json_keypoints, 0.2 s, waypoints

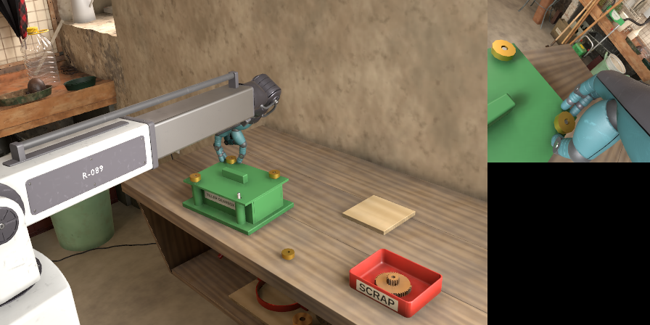R 821 131 102, 0 0 -100, -16 99 0, 37, tips 15 22 122, 24 73 123, 6 73 123, -9 31 78, -18 32 70. Base. Camera -257 -791 743, 70 57 -42, 60 -79 -7
{"arm": {"points": [820.9, 131.1, 222.5, 825.9, 103.2, 102.5, 816.7, 159.1, 102.4], "thumb": [15.2, 21.6, 121.8], "index": [24.1, 73.4, 122.8], "middle": [6.2, 73.2, 122.7], "ring": [-8.6, 31.3, 78.2], "little": [-17.9, 31.8, 69.9]}, "base": [0.0, 0.0, 0.000]}

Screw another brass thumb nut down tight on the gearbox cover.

{"arm": {"points": [821.5, 131.2, 221.7, 825.1, 107.3, 101.7, 817.7, 155.3, 101.7], "thumb": [15.2, 26.6, 121.8], "index": [24.1, 69.4, 122.8], "middle": [6.2, 69.2, 122.6], "ring": [-8.7, 31.1, 77.6], "little": [-17.7, 32.0, 70.6]}}
